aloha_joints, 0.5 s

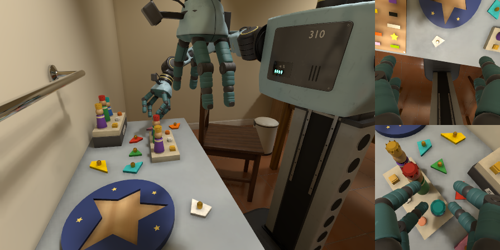R joints 63 102 -84 121 112 -33 48, 430 -337 123, 49 46 -74, 68 -73 0, 44, tips 19 -30 131, 19 30 131, -19 24 133, -19 -22 133. L joints 108 27 -86 97 -73 100 -18, 433 58 296, 0 0 -100, 0 -100 0, 112, tips 19 66 131, 19 -66 131, -19 -66 131, -19 66 131. Torso joints 621. Base. Camera 580 350 368, -37 -84 -39, -92 39 2
[1.877, 0.470, -1.501, 1.700, -1.270, 1.739, -0.306, 1.00, 0.019, 0.066, 0.131, 0.019, -0.066, 0.131, -0.019, -0.066, 0.131, -0.019, 0.066, 0.131, 1.097, 1.786, -1.461, 2.118, 1.959, -0.579, 0.846, 0.39, 0.019, -0.030, 0.131, 0.019, 0.030, 0.131, -0.019, 0.024, 0.133, -0.019, -0.022, 0.133, 0.621, 0.000, 0.000, 0.000]

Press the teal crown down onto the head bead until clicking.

[1.877, 0.470, -1.501, 1.700, -1.270, 1.739, -0.306, 1.00, 0.019, 0.066, 0.131, 0.019, -0.066, 0.131, -0.019, -0.066, 0.131, -0.019, 0.066, 0.131, 1.115, 1.809, -1.421, 2.136, 1.969, -0.627, 0.870, 0.35, 0.019, -0.028, 0.131, 0.019, 0.028, 0.131, -0.019, 0.028, 0.132, -0.019, -0.028, 0.131, 0.621, 0.000, 0.000, 0.000]
